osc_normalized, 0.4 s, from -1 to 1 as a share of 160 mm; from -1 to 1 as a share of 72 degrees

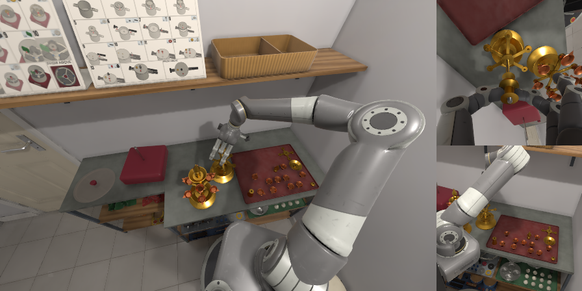R 504 313 275, -4 27 -96, -100 4 5, 15, tips 0 -21 157, 30 95 175, 0 18 160, -30 94 177. Base. Head 18 50. Camera 13 182 908, 61 19 -77, 30 -95 0

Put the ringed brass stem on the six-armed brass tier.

[0.001, 0.011, -0.414, 0.215, -0.012, 0.001, 1.00, 0.000, 0.000, 0.000, 0.000, 0.000, 0.000, 0.000, 0.000, 0.000, 0.000, 0.000, 0.000, 0.000, 0.000, 0.000, 0.000, 0.000]
